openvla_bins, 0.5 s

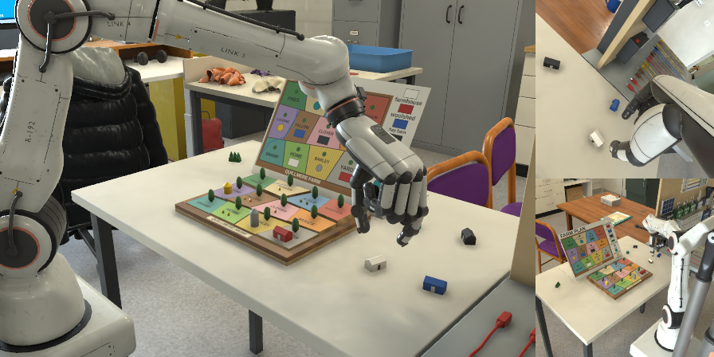R 196 85 880, -5 95 31, 79 23 -57, 30, tips 21 30 177, 22 102 178, 9 62 105, -14 57 94, -30 55 84. Base. Camera 1284, -1 -93 -35

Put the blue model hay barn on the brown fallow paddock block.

187 158 102 134 118 118 57 128 128 128 128 128 128 128 128 128 128 128 128 128 128 128 128 128 128
